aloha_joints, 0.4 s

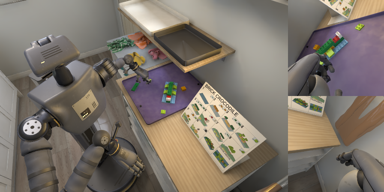R joints 64 36 -72 136 -141 101 -103, 419 -75 172, 0 0 -100, 99 15 0, 96, tips 15 -12 123, 21 106 124, 4 106 125, -13 107 122, -28 104 102. L joints -54 4 75 134 74 -74 -30, 124 491 88, 0 0 -100, -98 -21 0, 25, tips 16 -19 106, 17 -75 107, 6 -44 74, -10 -40 66, -21 -39 59. Torso joints 720. Base. Camera 676 -265 976, -40 54 -74, 85 53 -7
[-0.946, 0.076, 1.315, 2.335, 1.300, -1.295, -0.527, 0.26, 0.016, -0.019, 0.106, 0.017, -0.075, 0.107, 0.006, -0.044, 0.074, -0.010, -0.040, 0.066, -0.021, -0.039, 0.059, 1.120, 0.630, -1.253, 2.372, -2.456, 1.758, -1.799, 1.00, 0.015, -0.012, 0.123, 0.021, 0.106, 0.124, 0.004, 0.106, 0.125, -0.013, 0.107, 0.122, -0.028, 0.104, 0.102, 0.720, 0.000, 0.000, 0.000]

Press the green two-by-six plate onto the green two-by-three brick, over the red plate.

[-1.130, -0.046, 1.329, 2.180, 1.551, -1.186, -0.890, 0.26, 0.016, -0.019, 0.106, 0.017, -0.075, 0.107, 0.006, -0.044, 0.074, -0.010, -0.040, 0.066, -0.021, -0.039, 0.059, 1.121, 0.629, -1.253, 2.371, -2.457, 1.758, -1.799, 1.00, 0.015, -0.012, 0.123, 0.021, 0.106, 0.124, 0.004, 0.106, 0.125, -0.013, 0.107, 0.122, -0.028, 0.104, 0.102, 0.720, 0.000, 0.000, 0.000]
